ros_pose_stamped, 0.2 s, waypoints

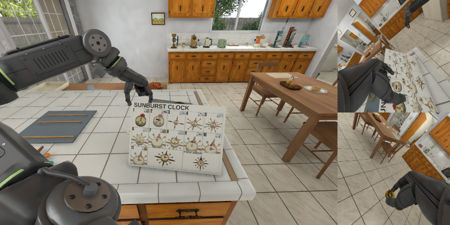R 740 -202 108, 0 0 -100, 95 -32 0, 8, tips 14 26 104, 13 55 106, 5 38 53, -9 36 47, -18 35 42. L 326 451 340, 1 0 -100, -88 47 -1, 37, tips 12 -5 105, 12 -74 105, 5 -37 62, -8 -34 55, -18 -33 50. Base. Head 48 33. Camera 111 69 570, 57 62 -54, 74 -67 0
right_pose: {position: {x: 0.7404, y: -0.2019, z: 0.1078}, orientation: {x: 0.811, y: 0.585, z: 0.000, w: 0.001}}
right_gripper: {position: 0.0080}
right_thumb: {thumb_x: 0.0140, thumb_y: 0.0257, thumb_z: 0.1042}
right_index: {index_x: 0.0134, index_y: 0.0551, index_z: 0.1058}
right_middle: {middle_x: 0.0055, middle_y: 0.0376, middle_z: 0.0526}
right_ring: {ring_x: -0.0087, ring_y: 0.0359, ring_z: 0.0470}
right_little: {little_x: -0.0185, little_y: 0.0350, little_z: 0.0423}
left_pose: {position: {x: 0.3257, y: 0.4506, z: 0.3398}, orientation: {x: -0.513, y: 0.858, z: -0.002, w: 0.002}}
left_gripper: {position: 0.0375}
left_thumb: {thumb_x: 0.0125, thumb_y: -0.0050, thumb_z: 0.1045}
left_index: {index_x: 0.0125, index_y: -0.0736, index_z: 0.1051}
left_middle: {middle_x: 0.0050, middle_y: -0.0366, middle_z: 0.0623}
left_ring: {ring_x: -0.0081, ring_y: -0.0339, ring_z: 0.0551}
left_little: {little_x: -0.0181, little_y: -0.0331, little_z: 0.0497}
base: {forward: 0.0000, left: 0.0000, turn_left: 0.000}
head: {pan: 0.833, tilt: 0.571}

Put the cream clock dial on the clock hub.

right_pose: {position: {x: 0.7414, y: -0.2018, z: 0.1070}, orientation: {x: 0.811, y: 0.585, z: 0.000, w: 0.000}}
right_gripper: {position: 0.0000}
right_thumb: {thumb_x: 0.0159, thumb_y: 0.0408, thumb_z: 0.0991}
right_index: {index_x: 0.0146, index_y: 0.0398, index_z: 0.1007}
right_middle: {middle_x: 0.0054, middle_y: 0.0376, middle_z: 0.0526}
right_ring: {ring_x: -0.0090, ring_y: 0.0352, ring_z: 0.0469}
right_little: {little_x: -0.0182, little_y: 0.0350, little_z: 0.0422}
left_pose: {position: {x: 0.3270, y: 0.4505, z: 0.3394}, orientation: {x: -0.513, y: 0.858, z: -0.002, w: 0.001}}
left_gripper: {position: 0.0376}
left_thumb: {thumb_x: 0.0125, thumb_y: -0.0048, thumb_z: 0.1045}
left_index: {index_x: 0.0130, index_y: -0.0729, index_z: 0.1050}
left_middle: {middle_x: 0.0051, middle_y: -0.0366, middle_z: 0.0617}
left_ring: {ring_x: -0.0082, ring_y: -0.0339, ring_z: 0.0550}
left_little: {little_x: -0.0179, little_y: -0.0331, little_z: 0.0498}
base: {forward: -0.0436, left: 0.0266, turn_left: 0.016}
head: {pan: 0.831, tilt: 0.572}
